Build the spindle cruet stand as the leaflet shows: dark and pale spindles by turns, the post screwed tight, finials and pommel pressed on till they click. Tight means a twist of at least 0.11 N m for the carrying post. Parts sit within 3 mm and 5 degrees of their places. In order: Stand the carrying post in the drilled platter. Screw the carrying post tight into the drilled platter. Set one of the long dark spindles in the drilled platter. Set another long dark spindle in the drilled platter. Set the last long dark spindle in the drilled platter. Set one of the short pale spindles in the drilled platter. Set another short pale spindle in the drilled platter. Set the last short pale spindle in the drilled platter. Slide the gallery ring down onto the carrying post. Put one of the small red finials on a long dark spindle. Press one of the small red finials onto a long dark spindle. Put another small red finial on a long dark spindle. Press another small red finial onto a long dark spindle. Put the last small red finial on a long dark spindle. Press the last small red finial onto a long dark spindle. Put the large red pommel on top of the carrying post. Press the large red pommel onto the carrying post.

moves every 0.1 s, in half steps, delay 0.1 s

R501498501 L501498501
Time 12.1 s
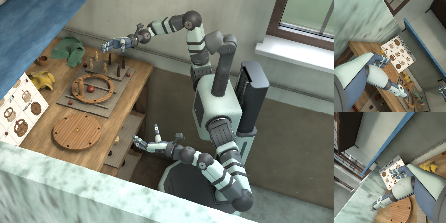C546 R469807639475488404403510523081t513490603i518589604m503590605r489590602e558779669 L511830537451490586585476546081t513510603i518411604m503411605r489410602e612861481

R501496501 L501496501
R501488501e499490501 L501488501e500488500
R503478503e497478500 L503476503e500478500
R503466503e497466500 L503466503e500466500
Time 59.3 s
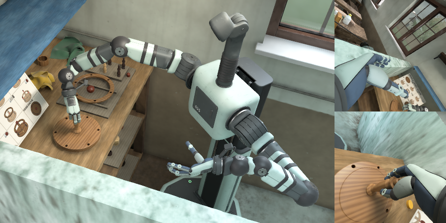C546 R433861577501600500513500401022t511521605i520554605m505555605r492534552e482776614 L539777469420490559560476576081t513510603i518411604m503411605r489410602e654808458

R503498500500616503500t504521493r500500498
R501500499501616501500
R501500499501618501500t505522493r500500498
R503500500501616501500
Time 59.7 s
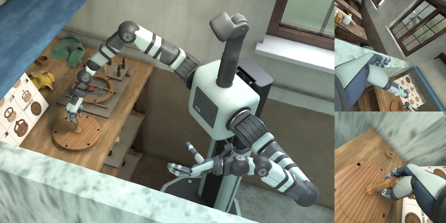C546 R433861577500600500433500426021t511521604i520555605m505556605r492534549e490759612 L539777468420490559560476576081t513510603i518411604m503411605r489410602e654808458

R503500500501614501500
R501500499501612501500t504520494r500501499
R501498499501612501500
R501498499501614501500
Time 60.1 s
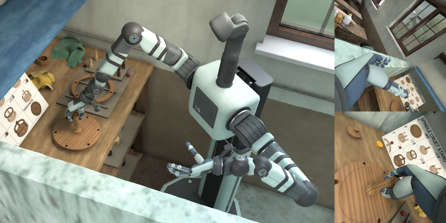C546 R433862577500600500400500499022t512522604i520555606m505556605r492535548e493755596 L539777468420490559560476576081t513510603i518411604m503411605r489410602e654808458

R501498499501616501500
R503498500501618501500i498489496m500491496r500501499
R503498500501620501500
R503496500500610500500t503516496i499491498m500493498
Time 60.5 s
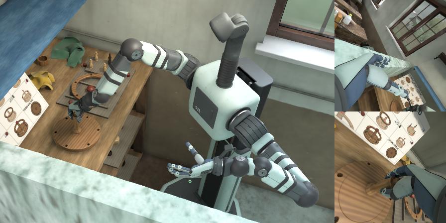C546 R433862578500600500434500575022t512521604i520555605m506556605r492535547e493764579 L539777468420490559560476576081t513510603i518411604m503411605r489410602e654808458

R504496498499572501500t501506499i500497500m500498500
Rt500499500i500501500m499500500r500499501
Rm500500499
Rt500499500i499500500m500500499
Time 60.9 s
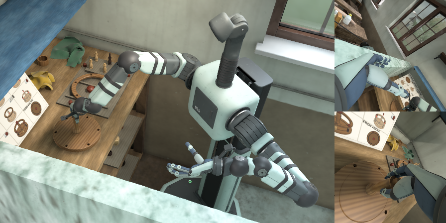C546 R433862577500600500461500592025t513520605i521557606m505558606r492535548e492770575 L539777468420490559560476576081t513510603i518411604m503411605r489410602e654808458

Rt500499500i499500500m500500499
Rt500497500i500502500m500502500
Rt500494500i500507499m500506500r500500502
Rt500495500i500507499m500507500r500499505
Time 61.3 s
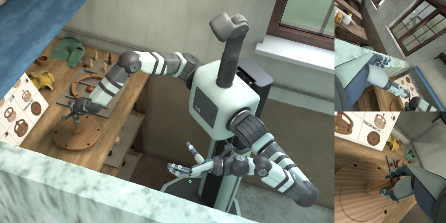C546 R433861577500600500460500592031t512517605i520561606m505561605r492535548e492770574 L539777468420490559560476576081t513510603i518411604m503411605r489410602e654808458

Rt500497500i500504500m500504500
R502500504500494500500i499500500m500499500r500500504
R499500504500452500500t500497500i500502500m500502500r500500503
R499500504501408499500t500494500i500505500m500505500
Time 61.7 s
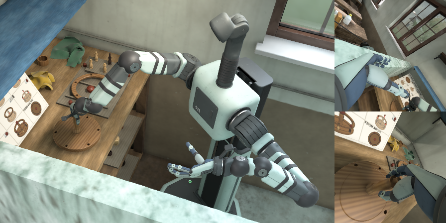C546 R433862577500600500448500585038t512514605i520565605m505565605r492534554e492767576 L539777468420490559560476576081t513510603i518411604m503411605r489410602e654808458

R502498504499386499500
R503500503499384499500
R503500503499384499500
R501502501499388499500
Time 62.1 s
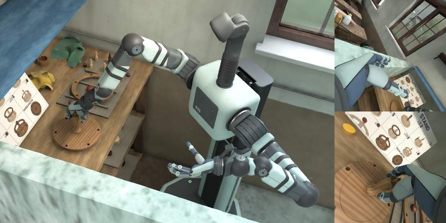C546 R434862577501600501402500517048t512509605i520570606m505570605r492534555e493756591 L539777468420489559560476576081t513510603i518411604m503411605r489410602e654808458

R499502501499388499500
R500500503499386499500
R500498503497386500500r500500501
R500498500497384500500
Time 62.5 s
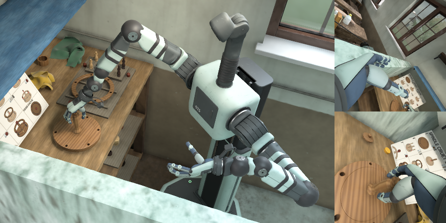C546 R433861577500600500421500439048t512509605i520570606m505570605r492534555e491757609 L539777469420490559560476576081t513510603i518411604m503411605r489410602e654808458

R500500503499382499500
R500500503499380499500t500502500i500499500m500499500
R502500504500382500500
R501498501500384500500t501500500i500500499
